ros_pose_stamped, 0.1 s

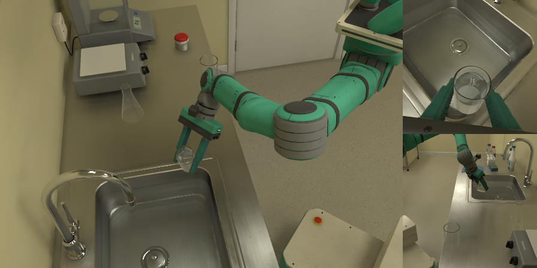R 414 408 988, 6 56 -83, 100 -9 0, 55. Camera -90 969 1966, 41 -53 -75, -82 -57 -4
pose: {position: {x: 0.4142, y: 0.4083, z: 0.9883}, orientation: {x: -0.706, y: -0.644, z: -0.219, w: 0.198}}
gripper: {position: 0.0549}

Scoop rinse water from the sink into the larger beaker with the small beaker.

pose: {position: {x: 0.4278, y: 0.3636, z: 1.0081}, orientation: {x: -0.720, y: -0.628, z: -0.224, w: 0.193}}
gripper: {position: 0.0444}
